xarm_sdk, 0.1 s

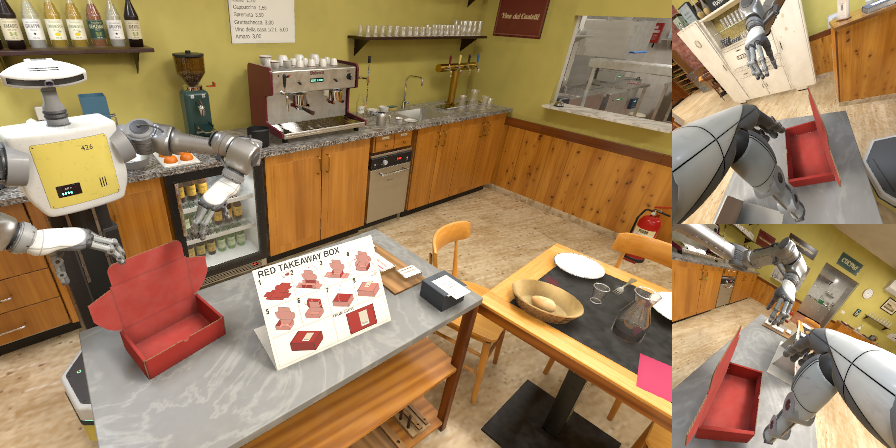R 636 -143 1177, -7 26 -96, 26 94 23, 104, tips 9 -10 133, 25 112 135, 7 113 135, -11 113 131. L 608 187 1153, -20 -5 -98, -26 97 0, 104, tips 9 10 133, 25 -112 135, 7 -112 135, -11 -113 132. Base. Camera 1555 -307 1723, -58 65 -49, 73 68 3
right.set_servo_cartesian([635.6, -143.1, 1176.8, 166.7, -7.8, 166.1])
right.set_gripper_position(850)
right.move_thumb(8.8, -9.8, 132.7)
right.move_index(24.9, 112.1, 134.7)
right.move_middle(6.9, 113.1, 135.0)
right.move_ring(-11.1, 113.0, 131.4)
left.set_servo_cartesian([608.1, 187.4, 1153.0, 179.8, -11.9, -165.0])
left.set_gripper_position(850)
left.move_thumb(8.7, 10.5, 132.9)
left.move_index(24.9, -112.3, 134.9)
left.move_middle(7.0, -112.2, 135.1)
left.move_ring(-11.3, -113.1, 131.5)
base.move(0.0, 0.0, 0.0)

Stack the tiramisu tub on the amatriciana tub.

right.set_servo_cartesian([667.5, -108.3, 1210.8, 153.3, -3.7, 162.5])
right.move_thumb(8.3, -9.8, 132.7)
right.move_index(25.0, 112.0, 134.7)
right.move_middle(6.9, 113.1, 135.5)
right.move_ring(-11.1, 112.9, 131.3)
left.set_servo_cartesian([608.2, 187.4, 1152.9, 179.9, -11.9, -165.0])
left.move_thumb(8.6, 10.6, 132.9)
left.move_index(24.7, -112.2, 135.2)
left.move_middle(6.9, -112.5, 135.1)
left.move_ring(-11.1, -112.6, 131.3)
